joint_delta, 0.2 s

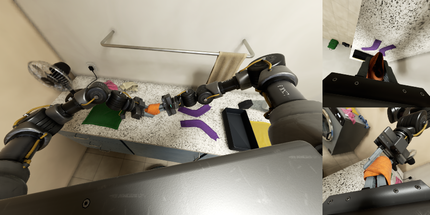R joints 83 35 -129 108 13 13 -173, 459 -25 528, 1 94 -34, 52 29 80, 6. L joints 59 27 -69 108 -59 -10 65, 458 -12 508, 0 -71 -71, 100 0 0, 35. Torso joints 940. Base. Head -10 55. Camera 121 -12 1038, 56 -10 -82, -17 -98 0

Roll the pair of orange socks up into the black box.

R503505499502497507503503 L504498499495496500500495 B500500500
